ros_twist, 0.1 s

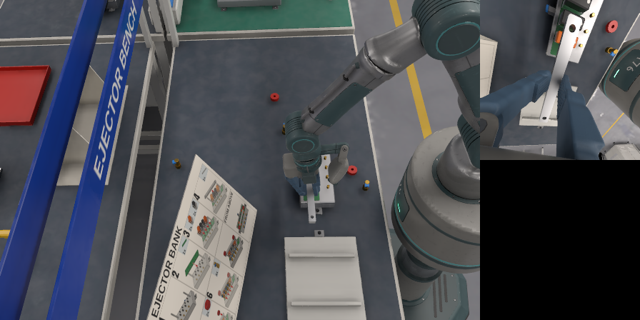R 423 92 149, -17 -1 -98, -97 -16 17, 17. Base. Camera 442 728 1227, 15 -54 -83, -98 -18 -6

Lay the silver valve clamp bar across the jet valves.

twist: {linear: {x: 0.007, y: -0.251, z: -0.003}, angular: {x: 0.00, y: 0.00, z: 0.00}}
gripper: {position: 0.008}
cmd_vel: {linear: {x: 0.000, y: 0.000}, angular: {z: 0.00}}
